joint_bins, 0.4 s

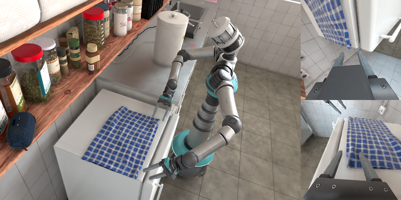R joints 73 -6 -107 87 -133 18 28, 292 330 900, 3 85 -52, 100 -2 3, 55. L joints 108 118 -122 65 130 -36 -166, 212 718 905, 70 24 -67, -71 9 -70, 44. Torso joints 251. Camera 116 1299 1926, 18 -72 -67, -93 -35 12

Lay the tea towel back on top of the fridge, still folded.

119 89 107 68 136 99 126 176 127 128 128 129 128 128 128 139 128
